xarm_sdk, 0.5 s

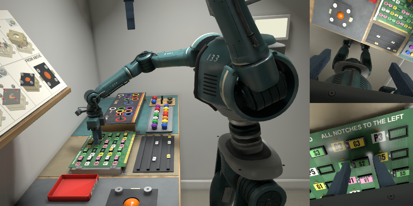R 562 -314 912, 1 0 -100, -15 -99 0, 43. L 352 0 1438, 0 0 -100, 0 -100 0, 110. Base. Camera 339 830 1482, -5 -94 -34, -100 7 -7
right.set_servo_cartesian([562.2, -314.2, 911.5, -179.8, -0.3, -8.8])
right.set_gripper_position(329)
left.set_servo_cartesian([352.3, -0.1, 1438.5, 179.9, -0.1, 0.0])
left.set_gripper_position(850)
base.move(0.0, 0.0, 0.0)

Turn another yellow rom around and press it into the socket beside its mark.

right.set_servo_cartesian([546.9, -305.4, 926.1, -179.7, -0.2, -15.8])
left.set_servo_cartesian([352.8, -0.1, 1438.1, 179.9, 0.0, 0.0])
base.move(0.1, 0.0, 0.0)
